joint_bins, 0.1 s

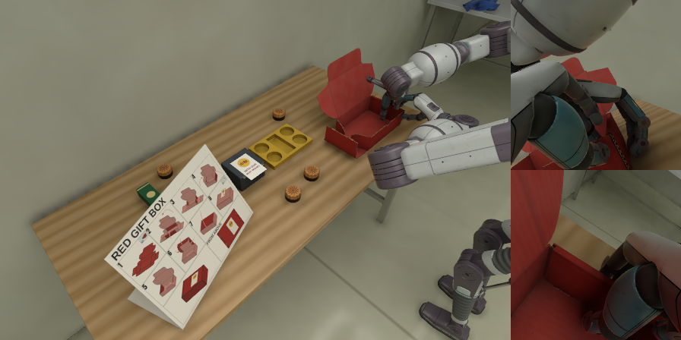R joints 83 28 -88 97 48 -113 157, 659 -110 802, 6 6 -100, 4 -100 -5, 23, tips 21 36 153, 30 79 155, 6 80 155. L joints 73 26 -105 118 -38 -91 104, 587 -93 865, 71 -14 -69, -69 3 -72, 28, tips 21 -34 153, 29 -82 155, 6 -83 155. Torso joints 497. Base. Camera 189 1099 1697, 52 -46 -72, -69 -72 -4

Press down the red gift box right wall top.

128 128 128 128 128 128 128 24 128 130 128 128 127 128 128 127 128 127 128 129 127 128 127 129 65 128 128 128 128 128 128 128 128 128 128 128 128 128
